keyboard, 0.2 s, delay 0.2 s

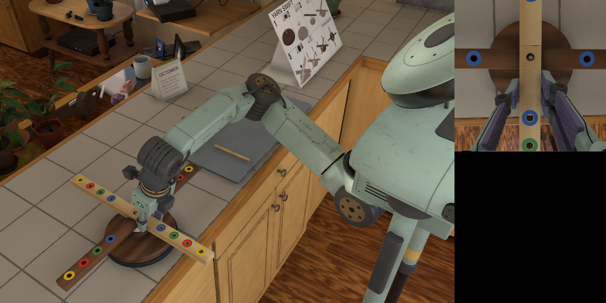R -211 775 673, -26 95 18, 58 0 82, 29. Base. Camera 869, -2 64 77, 100 3 0

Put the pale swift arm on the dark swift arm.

> f1 x29
